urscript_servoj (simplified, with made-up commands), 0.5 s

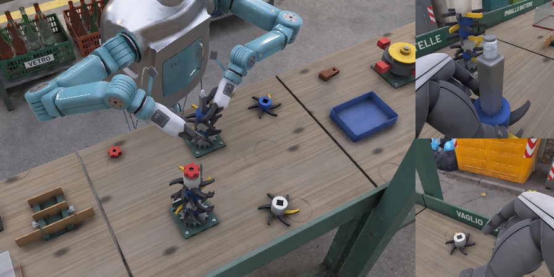R joints 150 81 -109 107 -72 62 -127, 515 -323 334, 11 63 -76, 98 -18 0, 38, tips 15 10 125, 15 83 125, 6 43 74. L joints 92 18 -80 111 76 -49 60, 388 -135 155, -44 -43 -79, -69 72 0, 27, tips 15 -17 124, 15 -74 125, 6 -44 63. Torso joints 208. Base. Camera 1091 -883 1274, -43 47 -77, 74 67 0
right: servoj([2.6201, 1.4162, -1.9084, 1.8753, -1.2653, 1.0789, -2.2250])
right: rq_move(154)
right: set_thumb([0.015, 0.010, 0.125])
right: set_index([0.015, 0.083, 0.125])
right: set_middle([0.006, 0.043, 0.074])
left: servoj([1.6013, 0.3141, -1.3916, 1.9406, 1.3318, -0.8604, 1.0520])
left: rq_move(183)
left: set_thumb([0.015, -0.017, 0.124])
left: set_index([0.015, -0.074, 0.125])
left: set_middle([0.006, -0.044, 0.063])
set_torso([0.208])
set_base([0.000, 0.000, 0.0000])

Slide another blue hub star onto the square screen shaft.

right: rq_move(153)
right: set_thumb([0.015, 0.010, 0.124])
right: set_index([0.015, 0.084, 0.125])
left: servoj([1.5959, 0.3143, -1.3953, 1.9406, 1.3241, -0.8583, 1.0521])
left: rq_move(154)
left: set_thumb([0.016, -0.010, 0.124])
left: set_index([0.015, -0.083, 0.125])
left: set_middle([0.006, -0.044, 0.067])
